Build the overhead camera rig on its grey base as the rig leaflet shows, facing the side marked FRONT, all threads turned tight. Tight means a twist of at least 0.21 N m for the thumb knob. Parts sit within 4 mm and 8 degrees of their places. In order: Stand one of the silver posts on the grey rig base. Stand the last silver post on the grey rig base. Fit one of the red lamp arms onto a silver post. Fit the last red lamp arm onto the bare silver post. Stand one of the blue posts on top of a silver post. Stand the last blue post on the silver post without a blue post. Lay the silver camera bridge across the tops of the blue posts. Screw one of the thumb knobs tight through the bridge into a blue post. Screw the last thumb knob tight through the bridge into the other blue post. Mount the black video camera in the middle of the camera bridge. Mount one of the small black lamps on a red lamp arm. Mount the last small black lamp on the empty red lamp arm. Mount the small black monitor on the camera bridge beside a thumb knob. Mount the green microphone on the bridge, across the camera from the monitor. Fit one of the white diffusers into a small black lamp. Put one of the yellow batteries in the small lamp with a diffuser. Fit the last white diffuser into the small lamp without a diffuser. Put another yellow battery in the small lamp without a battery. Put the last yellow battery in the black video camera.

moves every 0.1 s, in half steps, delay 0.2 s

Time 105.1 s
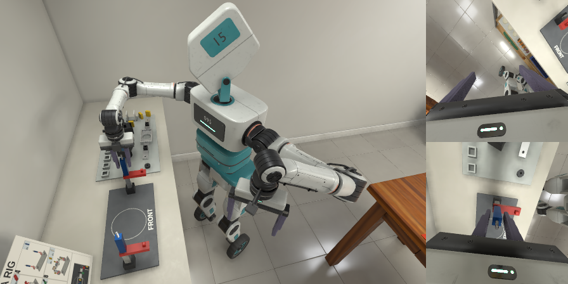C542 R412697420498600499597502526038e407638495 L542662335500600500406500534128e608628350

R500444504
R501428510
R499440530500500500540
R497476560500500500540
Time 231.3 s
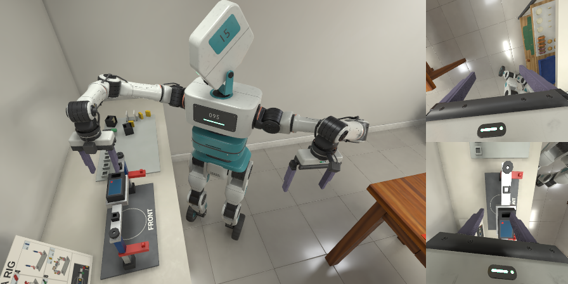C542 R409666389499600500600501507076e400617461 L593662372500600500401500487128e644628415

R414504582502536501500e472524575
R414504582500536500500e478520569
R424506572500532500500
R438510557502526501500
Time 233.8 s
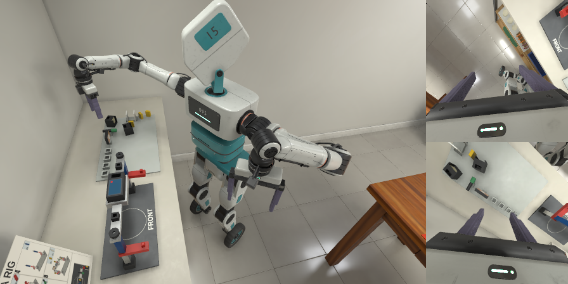C542 R363673488500600501565500424076e403627544 L541662354500600500404500529128e608628374

R501498496 L504500499
R501500496
hold
hold
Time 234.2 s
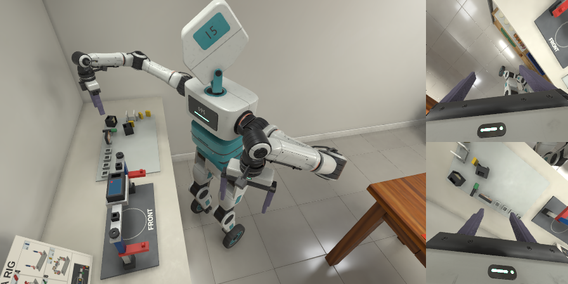C542 R363672494500600501563500422076e407627550 L538662353500600500405500532128e602628370

R494510511500504500500
R491522525500508500500
R481538548498514500500
R473552569500522500500
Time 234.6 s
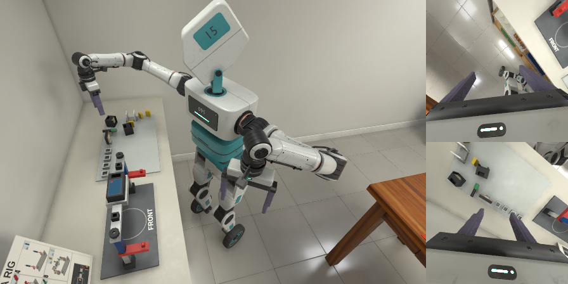C542 R362674495500600501561501421076e407628550 L538662353500600500405500532128e603629370

R469564585500528500500
R466570592500530502500
R465572596500530502500
R465572596500532500500
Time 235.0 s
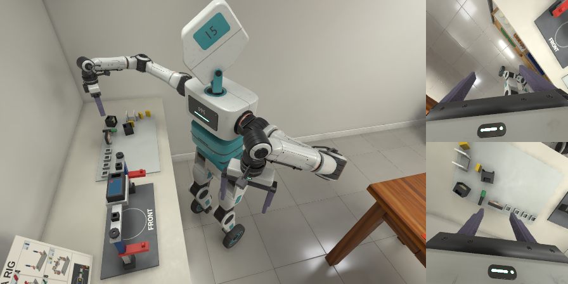C542 R356686511501600500546500411076e409634559 L538662353500600500405500532128e603629370

R465570596500532500500
R463570596502530502500
R463570594502530502500
R466568592500530502500
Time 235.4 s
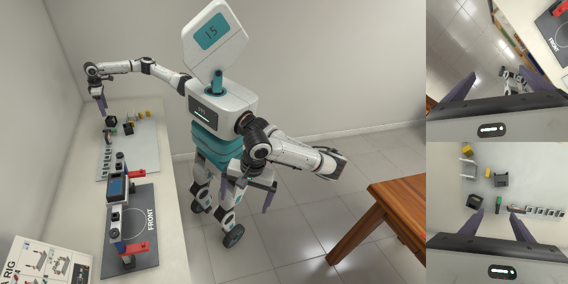C542 R348702532501600500524500403076e414641566 L538662353500600500405500532128e603629370

R472558577500526502500
R478546560502520502500
R485534534502510502500
R492526515500504500500
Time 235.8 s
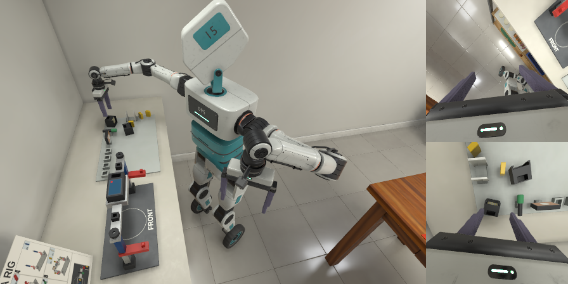C542 R342716551500600500502500400076e415644568 L538662353500600500405500532128e603629370

R497518504500502500500
R500512502
R500508500
hold
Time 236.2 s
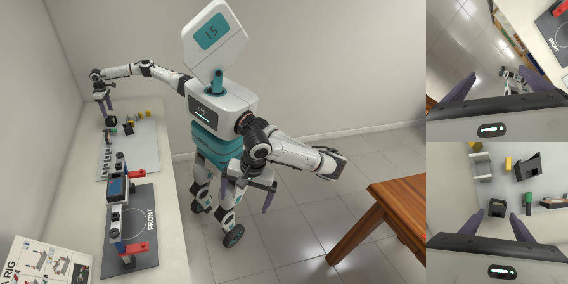C542 R340722555500600500499500400076e414645566 L538662353500600500405500532128e603629370

R500502500
hold
hold
hold
R502520498
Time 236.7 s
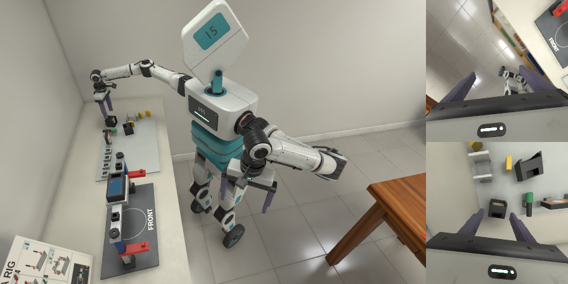C542 R340723555500600500499500400076e414645566 L538662353500600500405500532128e603628370

R502540498500502500500
R502552498
R500552498e493502491
R500542500e491502491
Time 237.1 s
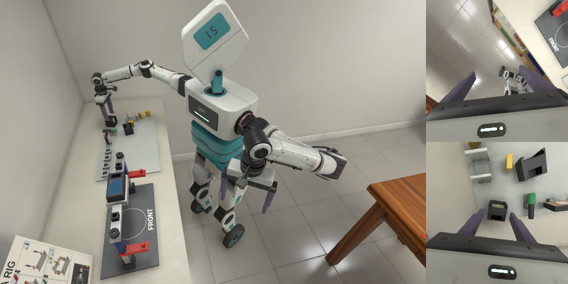C542 R340728555500600500498500400076e413645566 L538662353500600500405500532128e603628370

R500530500e493502493
R500516500e496502497
Re500500500
hold
